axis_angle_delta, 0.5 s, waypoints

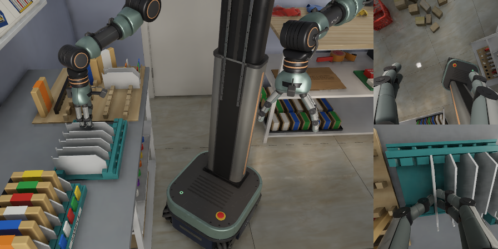R 453 -283 99, 10 6 -99, 80 59 11, 0, tips 0 -9 145, 12 7 146, -12 7 146. L 204 308 221, 16 16 -98, 21 -97 -12, 126, tips 0 75 145, 12 -74 147, -12 -74 147. Base. Camera 881 442 741, -62 -44 -65, -58 82 0

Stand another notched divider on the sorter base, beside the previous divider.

right position: 0.1 -0.1 -0.5; rotation: 0.92 0.35 0.18 0.2; gripper: 0.3; thumb: 0.0 -0.2 0.0; index: 0.0 0.2 0.0; middle: 0.0 0.2 0.0
left position: 0.0 0.0 0.0
base: 0.0 0.0 0.0
